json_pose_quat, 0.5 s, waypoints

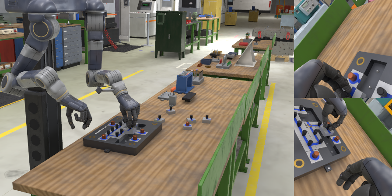R 281 -289 132, 0 1 -100, 86 51 1, 29, tips 15 25 124, 24 69 126, 6 69 125, -10 40 66, -21 39 59. L 413 -74 86, 14 -2 -99, -85 51 -13, 5, tips 15 -37 125, 24 -57 125, 6 -57 126, -10 -43 56, -22 -42 51. Base. Camera 1036 -1453 640, -35 90 -27, 93 37 2
{"right": {"position": [0.281, -0.289, 0.132], "rotation": [0.000, -0.497, -0.868, -0.003], "gripper": 0.029, "thumb": [0.015, 0.025, 0.124], "index": [0.024, 0.069, 0.126], "middle": [0.006, 0.069, 0.125], "ring": [-0.010, 0.040, 0.066], "little": [-0.021, 0.039, 0.059]}, "left": {"position": [0.413, -0.074, 0.086], "rotation": [0.057, -0.492, 0.868, -0.043], "gripper": 0.005, "thumb": [0.015, -0.037, 0.125], "index": [0.024, -0.057, 0.125], "middle": [0.006, -0.057, 0.126], "ring": [-0.010, -0.043, 0.056], "little": [-0.022, -0.042, 0.051]}, "base": [0.000, 0.000, 0.000]}

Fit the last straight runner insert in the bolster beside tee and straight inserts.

{"right": {"gripper": 0.030, "thumb": [0.015, 0.024, 0.124]}, "left": {"position": [0.412, -0.073, 0.076], "rotation": [0.063, -0.488, 0.870, -0.040], "gripper": 0.000, "thumb": [0.016, -0.049, 0.121], "index": [0.023, -0.052, 0.124], "middle": [0.006, -0.051, 0.123], "ring": [-0.011, -0.043, 0.056]}}
